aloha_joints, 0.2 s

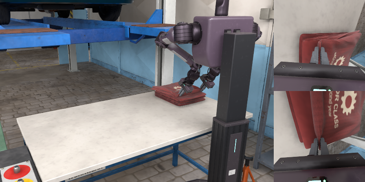R joints 83 51 -135 113 -8 -41 -157, 458 -188 88, 55 12 -82, 81 17 57, 7. L joints 80 -2 -128 97 -71 -46 119, 414 22 88, 55 13 -82, 81 17 57, 5. Torso joints 880. Base. Camera -1170 948 681, 90 -33 -30, -35 -94 0
[1.400, -0.036, -2.228, 1.700, -1.237, -0.803, 2.079, 0.05, 1.442, 0.897, -2.361, 1.966, -0.136, -0.713, -2.746, 0.06, 0.880, 0.000, 0.000, 0.000]

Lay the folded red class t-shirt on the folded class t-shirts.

[1.400, -0.032, -2.229, 1.706, -1.232, -0.805, 2.079, 0.00, 1.442, 0.899, -2.362, 1.968, -0.140, -0.713, -2.744, 0.05, 0.880, 0.000, 0.000, 0.000]
